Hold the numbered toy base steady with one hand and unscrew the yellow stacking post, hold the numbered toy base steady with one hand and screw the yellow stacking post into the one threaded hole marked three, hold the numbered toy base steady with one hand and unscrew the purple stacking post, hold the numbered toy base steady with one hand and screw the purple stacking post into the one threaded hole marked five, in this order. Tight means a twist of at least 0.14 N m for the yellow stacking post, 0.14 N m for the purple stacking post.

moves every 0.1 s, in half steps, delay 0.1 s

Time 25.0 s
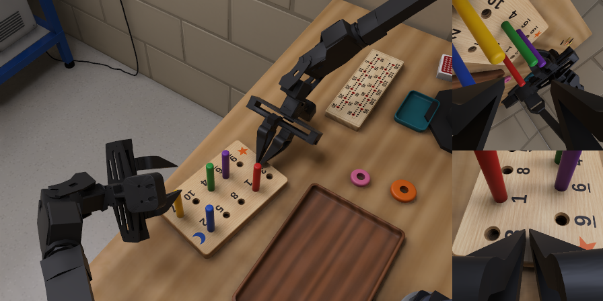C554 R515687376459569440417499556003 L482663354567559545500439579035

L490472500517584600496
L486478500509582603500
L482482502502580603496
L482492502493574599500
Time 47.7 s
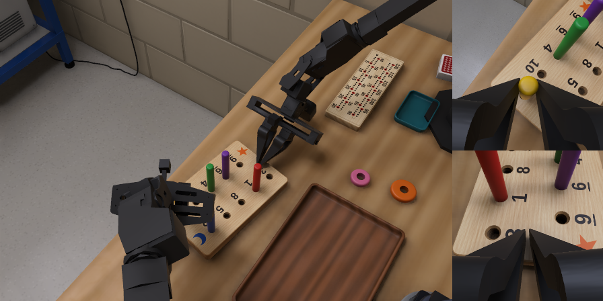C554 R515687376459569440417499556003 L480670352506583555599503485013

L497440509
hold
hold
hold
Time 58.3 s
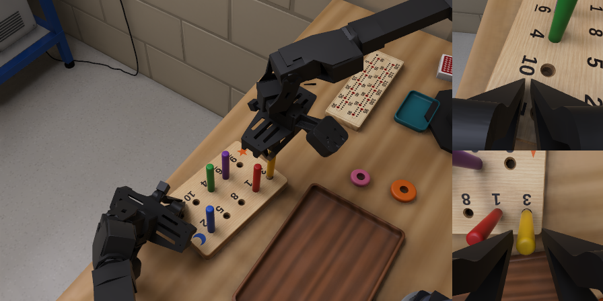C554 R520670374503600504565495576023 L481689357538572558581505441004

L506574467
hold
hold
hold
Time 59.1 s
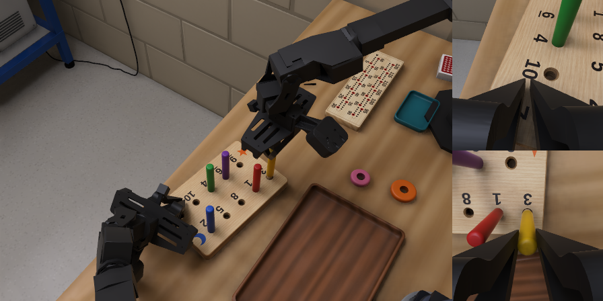C554 R520670374503600504564495576013 L481689358538569562582507443004

R491484497499500506500
R491484497499504506500
R491484497499520506500
R491484497500544507500
R491484497500580507500
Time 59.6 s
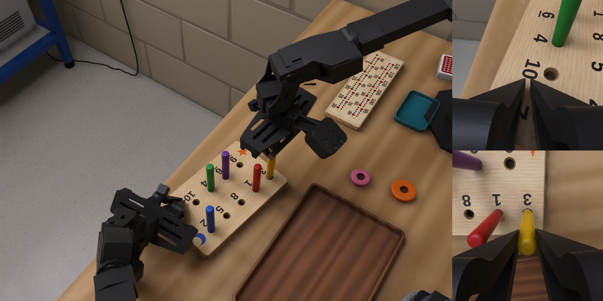C554 R520670374503600504572495569013 L481689358538569562582507443004

R489484495501612509500
R489484495501632509500
R488484496502640511500
R489484498502642511500
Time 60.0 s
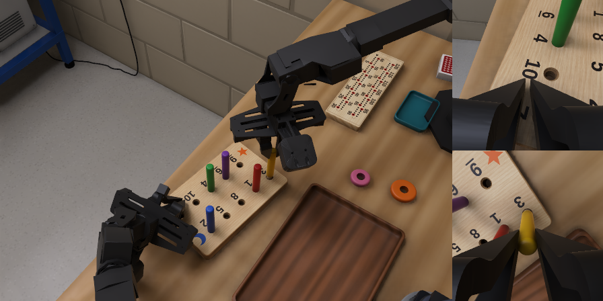C554 R520670374503600504600497504013 L481689358538569562582507443004

R489484498502644511500
R488484501502644511500
R488484501502644511500
R489484502501642509500
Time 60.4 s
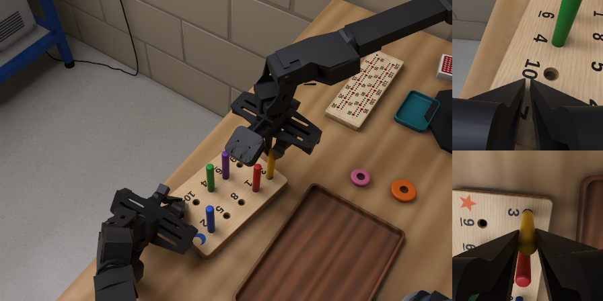C554 R519670374503600505567501426013 L481689358538569562582507443004

R491486501501642509500
R492484503502644511500
R495484503502646511500
R496482505502646511500
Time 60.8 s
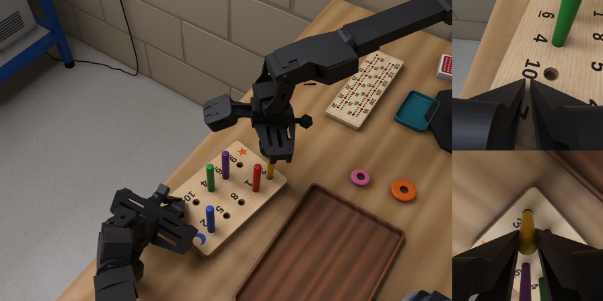C554 R519671374503600505498505400013 L481689358538569562582507443004

R498478504501644512500
R498476504501644512500
R499472503499644513500
R498472501499644513500
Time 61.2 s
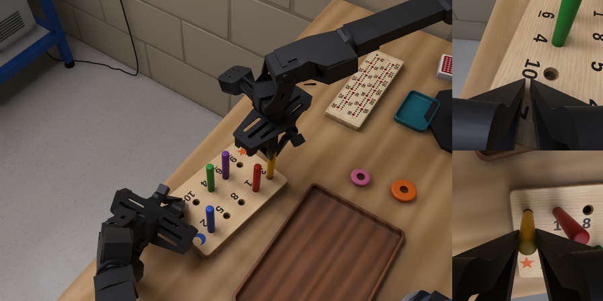C554 R519671375504600505422506437013 L481689358538569562582507443004

R498470501499644513500
R498470501499644513500
R499470498500644514500
R499470498500644514500
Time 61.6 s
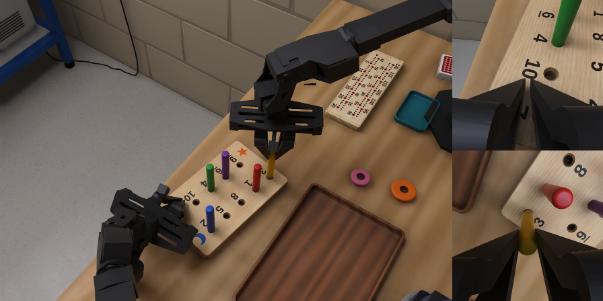C554 R520671375504600504405502530013 L481689358538569562582507443004

R498470497500638514500
R498470497501612512500
R496470498500582510500
R496470498500546510500
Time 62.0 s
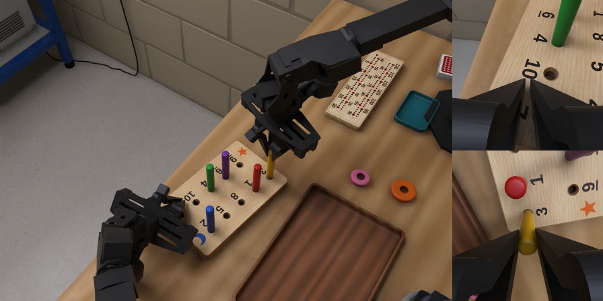C554 R520671375503600504443499582013 L481689358538569562582507443004

R496470498498522508500
hold
hold
R494482499499500506500
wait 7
R494482499499500506512
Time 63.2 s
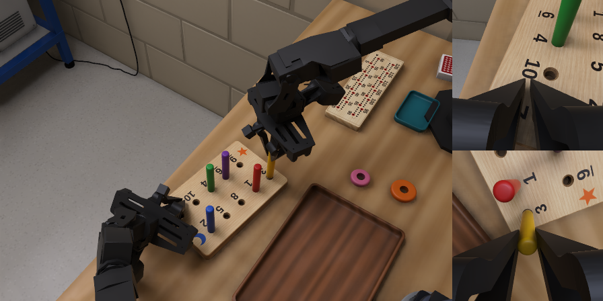C554 R520671375503600504455498589013 L481689358538569562582507443004

hold
hold
hold
R496482498499496506500
R496474498497478507500
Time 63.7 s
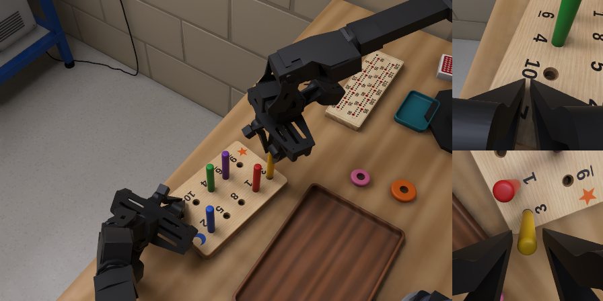C554 R520671375503600504455498589025 L481689358538569562582507443004

R496468498497452507500
R492466498496414505500
R490466500496386505500
R487470499497366502500
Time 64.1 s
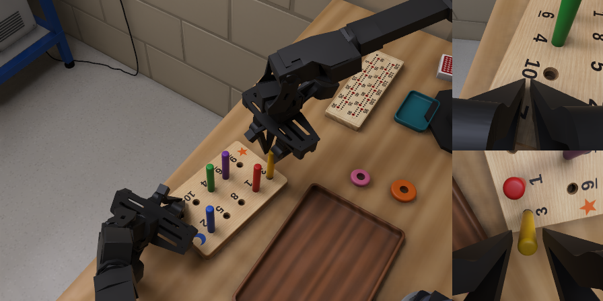C554 R520671375503600504428499569025 L481689358538569562582507443004

R486474500496362501500
R486480500497358499500
R488488501496358498500
R490492500498358497500
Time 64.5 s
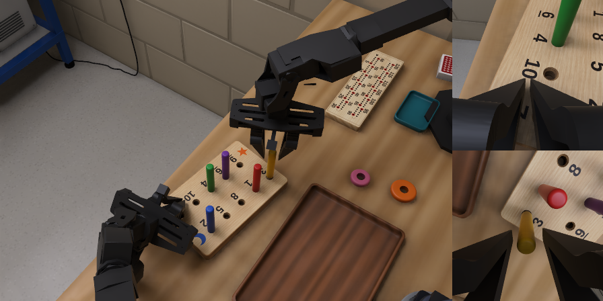C554 R519670375502600504400502492025 L481689358538569562582507443004

R490492500498358497500
R492488498498358497500
R491488497496358498500
R492486496496358498500
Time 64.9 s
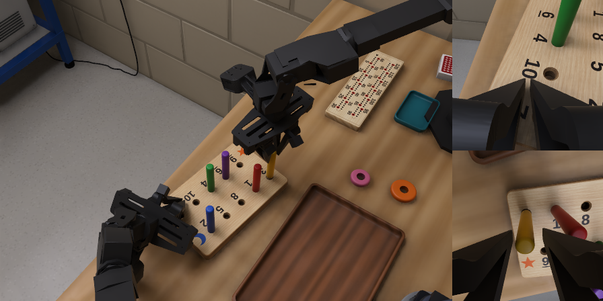C554 R519671375503600504433505426025 L481689358538569562582507443004

R494486495496358498500
R494486495496356498500
R494486492497356499500
R497484492497356499500
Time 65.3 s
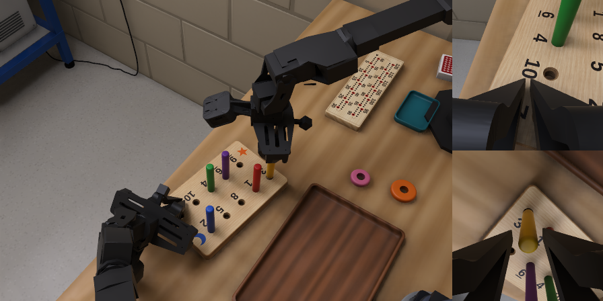C554 R519671374503600504512504401025 L481689358538569562582507443004

R498482494497356499500
R502480496497356499500
R503478498496358501500
R503472498496358501500
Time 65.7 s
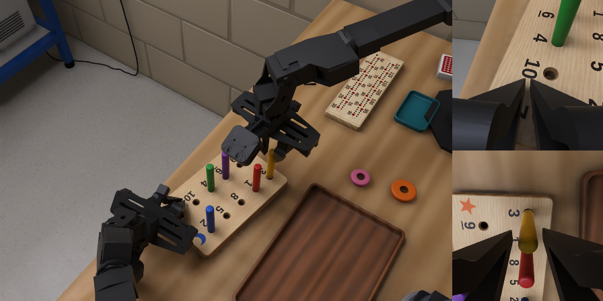C554 R519671374503600505590499455025 L481689358538569562582507443004

R501466497494358502500
R498462497495360503500
R498464497495366503500
R499468498495390503500
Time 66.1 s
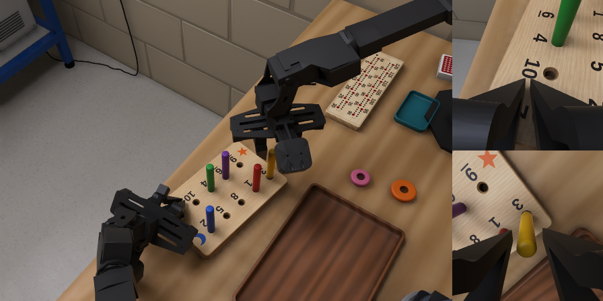C554 R520671374503600505596496529025 L481689358538569562582507443004

R499470498496420505500
R499470498496456505500
hold
hold
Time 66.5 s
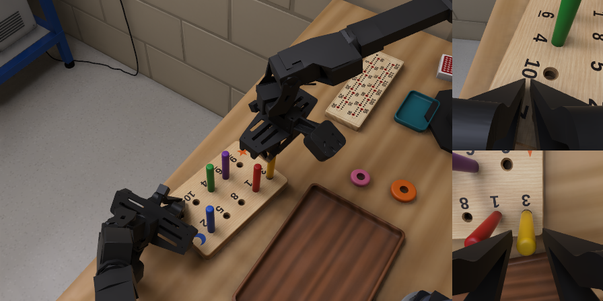C554 R520671374503600505566495575025 L481689358538569562582507443004

R493466497496498508496
R493464497494498509475
hold
R492464498
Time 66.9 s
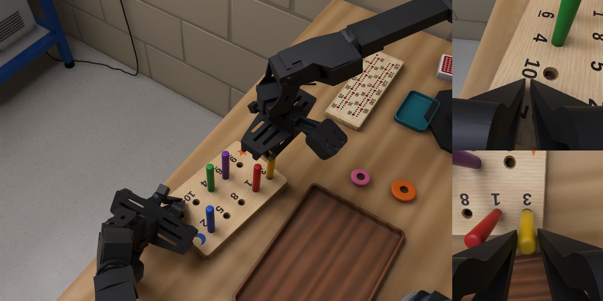C554 R520671374503600504565495576013 L481689358538569562582507443004

hold
R492464498497502509500
R491466497498520511500
R491470497498544511500
R489476495500582510500
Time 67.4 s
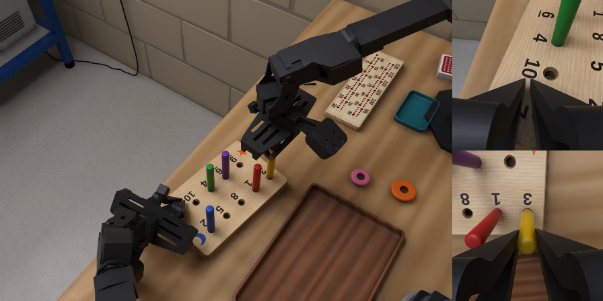C554 R520671374503600504569495572013 L481689358538569562582507443004

R488480496500610510500
R488482496501632509500
R488484496501640509500
R489486498501644509500
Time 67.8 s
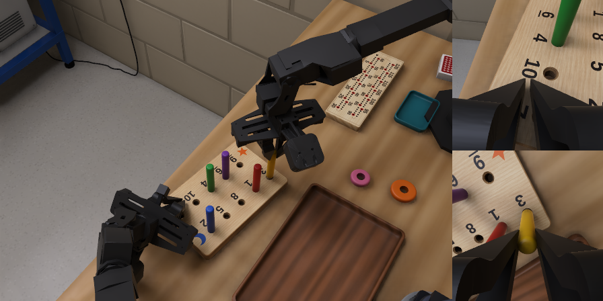C554 R520671373503600504599497514013 L481689358538569562582507443004

R489486498501644509500
R490486500501644509500
R491486501503642508500
R491486501503642508500
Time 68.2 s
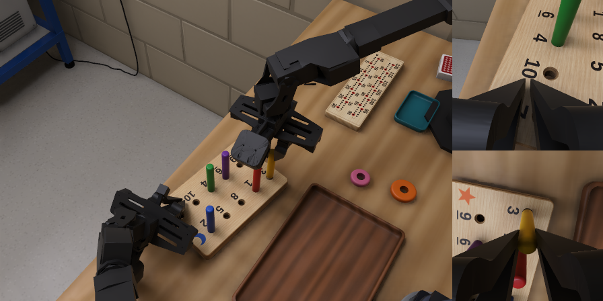C554 R519671374502600504574501433013 L481689358538569562582507443004

R494486502503644508500
R496486501501644509500
R497484502501642509500
R499482503501642509500
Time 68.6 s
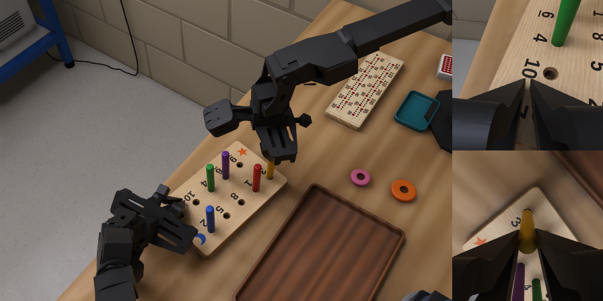C554 R519671374503600504497504400013 L481689358538569562582507443004

R501480502501642509500
R501476502500644510500
R502474499500644510500
R502472499499644513500
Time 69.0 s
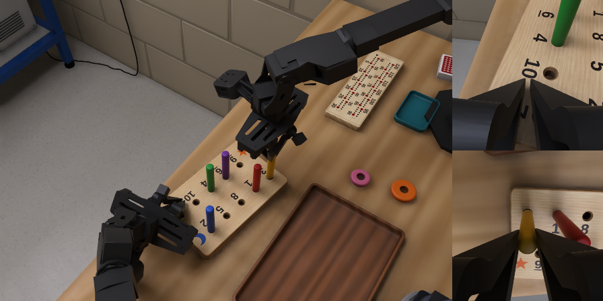C554 R519672375503600504430505429013 L481689358538569562582507443004

R501470497499644513500
R499470496499644513500
R499470496499644513500
R500470493499642513500
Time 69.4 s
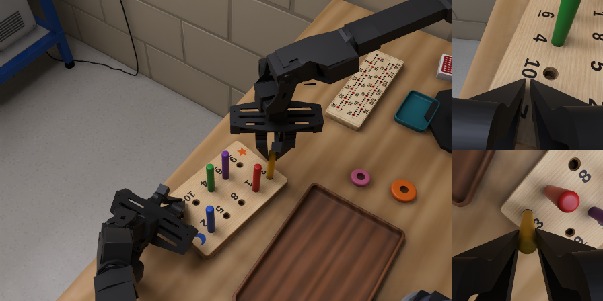C554 R520672375503600504400503509013 L481689358537569562582507443004

R500470493499636513500
R498470494498612511500
R497468492498582511500
R496468493498546508500
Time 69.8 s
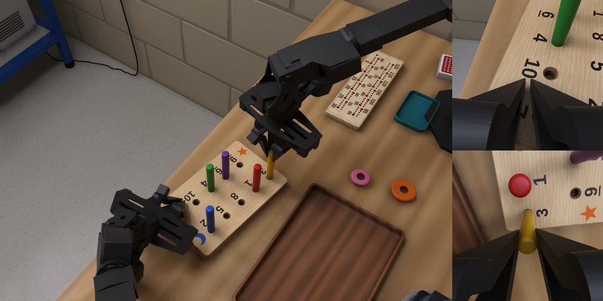C554 R520672375503600504438499578013 L481689358537569562582507443004

R496468493498522508500
hold
hold
R497468495498500508512
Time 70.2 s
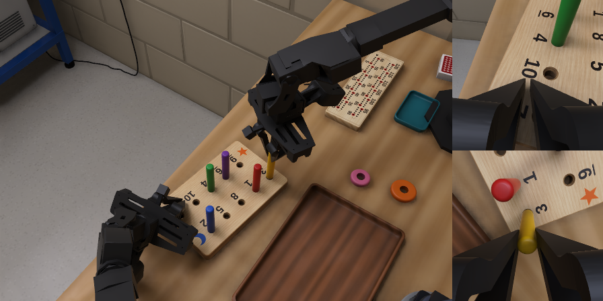C554 R520672375503600504455498589013 L481689358537569562582507443004

hold
hold
R495468496
R493468497497496507500
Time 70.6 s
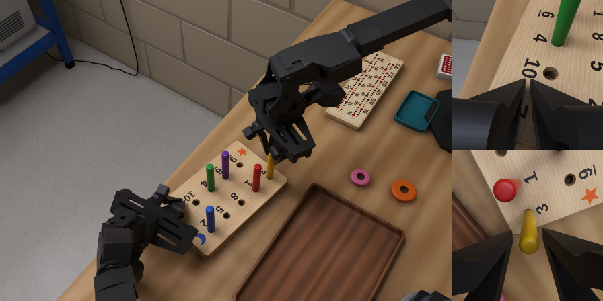C554 R520672374503600504455498589025 L481689358537569562582507443004

R493466497497480507500
R492464498496454508500
R487466499497418507500
R486468500496388505500
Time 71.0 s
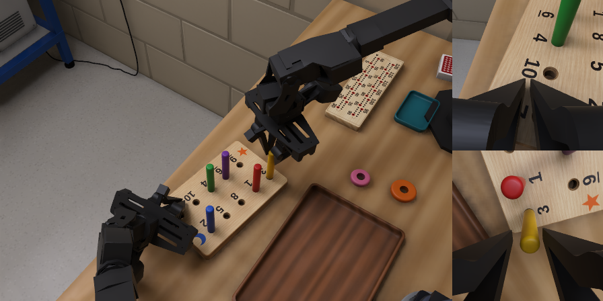C554 R521672374503600504441499581025 L481689358537569562582507443004

R484474501496370505500
R484480501497362502500
R487484502497358499500
R487488502497358499500
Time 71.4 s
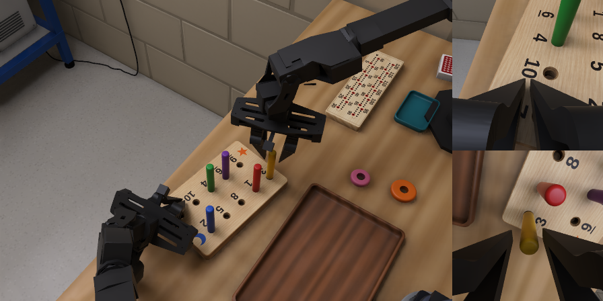C554 R520671374502600504401502516025 L481689358537569562582507443004

R488492501498358497500
R490492500498358497500
R489488498498358497500
R491488497496356498500
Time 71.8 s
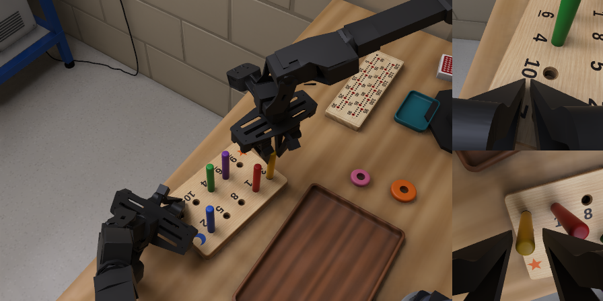C554 R519672374503600504424505435025 L481689358537569562582507443004

R492486496497358499500
R492486496497358499500
R494486495497356499500
R496486493496354498500
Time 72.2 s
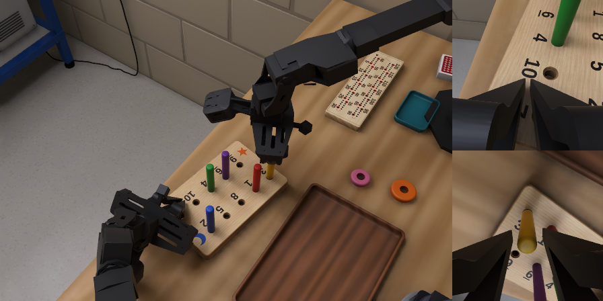C554 R519672374503600504500504400025 L481689358537569562582507443004

R496484493496356498500
R498484494497356499500
R501482494497356499500
R504478495496356501500
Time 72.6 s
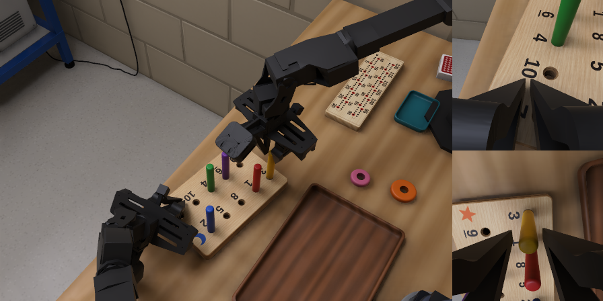C554 R519672374503600504577501436025 L481689358537569562582507443004

R502474496496358501500
R501468497494358502500
R498464497495358503500
R498464497495364503500
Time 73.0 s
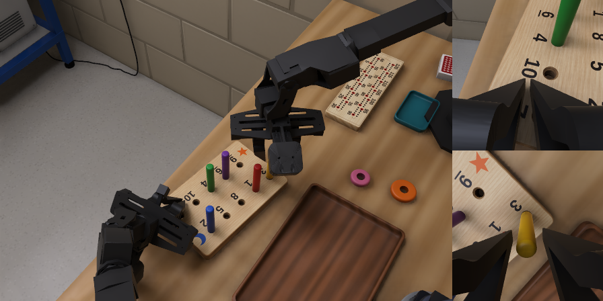C554 R520672374503600505596496528025 L481689358537569562582507443004

R496466498496388505500
R497468499496416505500
R497470499497452507500
R496470498497478507500
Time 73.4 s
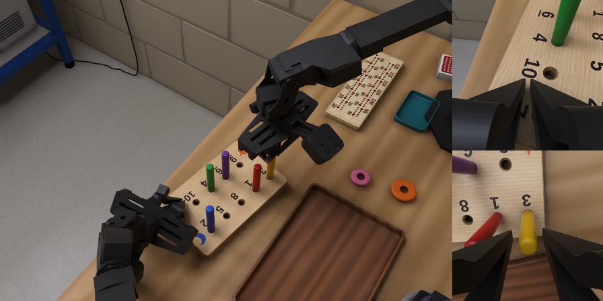C554 R520672374503600504567495574025 L481689358537569562582507443004

hold
hold
R494466499497500509496
R491464501497502509475
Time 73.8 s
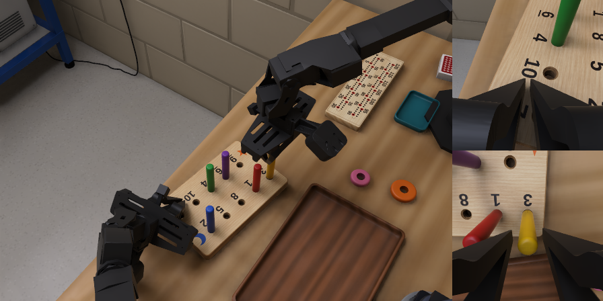C554 R520672374503600504565495576024 L481689358537569562582507443004

R491462501
hold
hold
R490464500497504509500
R490466500497522509500
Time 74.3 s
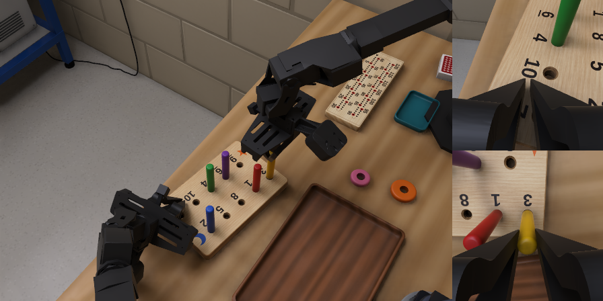C554 R520672374503600504565495576013 L481689358537569562582507443004

R489468498497546509500
R489474498497582509500
R489478498500612510500
R487482499500634510500
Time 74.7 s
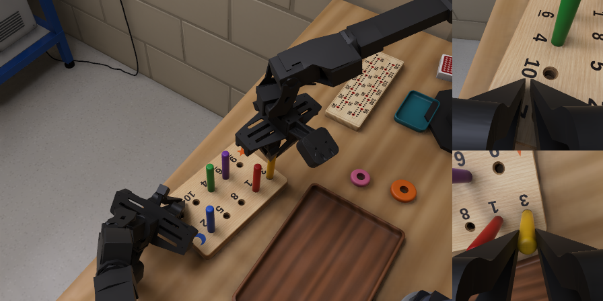C554 R520672374503600504585496552013 L481689358537569562582507443004

R487484499501642509500 L504578463
R488484501501644509500
R488484501501644509500
R488484501501644509500
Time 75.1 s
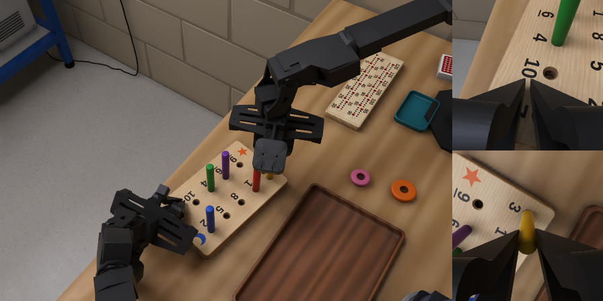C554 R519672374503600504596499470013 L481689358537569562582507443004

R489484502501644509500
R491486501501644509500
R491486501501644509500
R494486502501644509500
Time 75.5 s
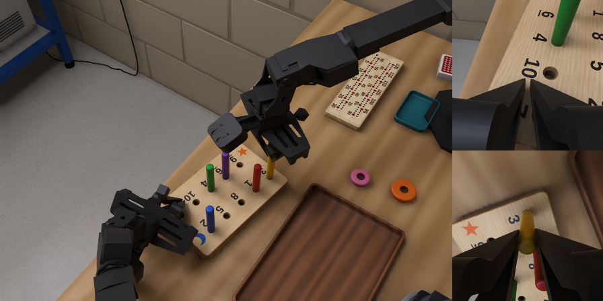C554 R519672374503600504539503408013 L481689358537569562582507443004

R497484502501644509500
R499482503501642509500
R501480502501642509500
R501476502500644510500
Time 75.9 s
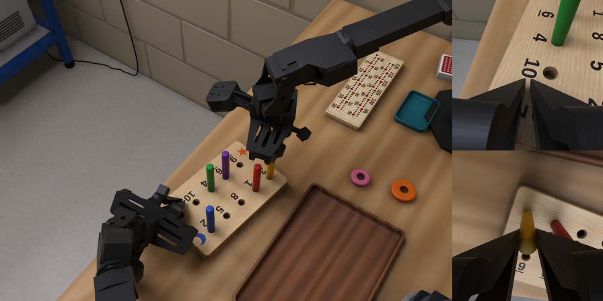C554 R519672375503600504455505411013 L481689358537569562582507443004

R501474502501644512500
R500472500501644512500
R500472500499644513500
R499472498499644513500
